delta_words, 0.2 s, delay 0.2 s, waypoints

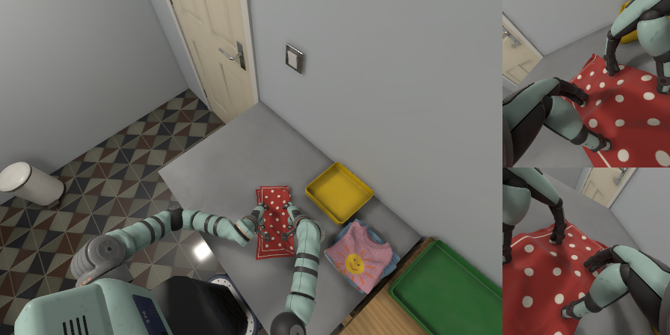R 42 967 281, -26 97 4, -9 -6 99, 69, tips 12 -2 104, 18 80 106, 4 80 106. L -48 967 282, 25 97 2, -17 6 -98, 69, tips 12 2 105, 18 -80 106, 3 -80 106. Base. Camera 983, -10 88 47, 99 11 0

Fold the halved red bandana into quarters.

R down 3 tipaway 0t500500500i500500500m500500500 L down 3t500500500i500500500m500500500
